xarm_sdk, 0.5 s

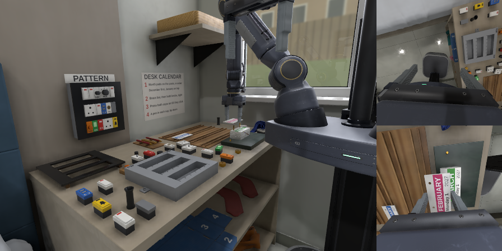R 18 -507 891, 0 0 -100, -31 95 0, 57. L 444 -34 1147, 0 0 -100, 0 -100 0, 110. Base. Camera 777 249 1093, -53 -82 -21, -84 54 -3
right.set_servo_cartesian([18.2, -506.6, 891.3, -179.9, 0.0, -161.9])
right.set_gripper_position(441)
left.set_servo_cartesian([444.3, -33.9, 1146.9, -179.9, 0.1, 0.0])
left.set_gripper_position(850)
base.move(0.0, 0.0, 0.0)

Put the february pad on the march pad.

right.set_servo_cartesian([1.8, -472.1, 884.8, -180.2, -0.1, -161.9])
right.set_gripper_position(403)
left.set_servo_cartesian([444.5, -34.4, 1146.9, -179.9, 0.1, 0.0])
base.move(0.0, -0.1, 0.0)
